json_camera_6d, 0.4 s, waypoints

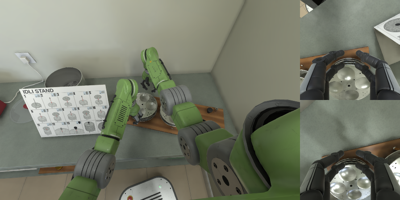R 4 -81 916, 2 54 84, 91 35 -24, 28, tips 18 -22 147, 18 22 146, -18 22 146, -18 -22 146. L -99 103 789, -2 60 80, -91 -35 24, 27, tips 18 22 146, 18 -22 146, -18 -22 146, -18 22 146. Base. Camera 804, 0 -57 -82
{"right": {"position": [0.004, -0.081, 0.916], "rotation": [0.423, -0.765, 0.486, 0.906, 0.346, -0.244], "gripper": 0.028, "thumb": [0.018, -0.022, 0.147], "index": [0.018, 0.022, 0.146], "middle": [-0.018, 0.022, 0.146], "ring": [-0.018, -0.022, 0.146]}, "left": {"position": [-0.099, 0.103, 0.789], "rotation": [-0.420, 0.721, -0.550, -0.907, -0.345, 0.240], "gripper": 0.027, "thumb": [0.018, 0.022, 0.146], "index": [0.018, -0.022, 0.146], "middle": [-0.018, -0.022, 0.146], "ring": [-0.018, 0.022, 0.146]}, "base": [0.000, 0.000, 0.000]}

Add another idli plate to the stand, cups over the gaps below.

{"right": {"position": [0.002, -0.061, 0.936], "rotation": [0.423, -0.766, 0.484, 0.906, 0.348, -0.242], "gripper": 0.028, "thumb": [0.018, -0.022, 0.147], "index": [0.018, 0.022, 0.146], "middle": [-0.018, 0.021, 0.146], "ring": [-0.018, -0.021, 0.146]}, "left": {"position": [-0.097, 0.116, 0.814], "rotation": [-0.420, 0.724, -0.547, -0.907, -0.345, 0.240], "gripper": 0.028, "thumb": [0.018, 0.022, 0.146], "index": [0.018, -0.022, 0.146], "middle": [-0.018, -0.022, 0.146], "ring": [-0.018, 0.022, 0.146]}, "base": [0.000, 0.000, 0.000]}
